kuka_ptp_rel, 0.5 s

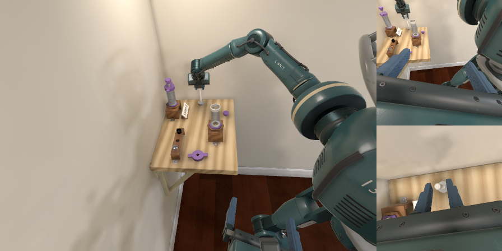R joints -42 123 -10 65 -74 51 88, 386 -746 123, -5 -52 -85, -99 11 -1, 28. L joints 42 31 -18 120 118 -86 135, 321 56 307, -31 -90 -30, -90 38 -20, 110. Torso joints 357. Base. Camera 440 232 751, 3 -73 -68, -99 5 -10

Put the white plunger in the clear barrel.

R: PTP_REL {A1 0.03, A2 0.05, A3 -0.03, A4 0.03, A5 -0.01, A6 0.01, A7 0.02}
R: GRIP(7.8)
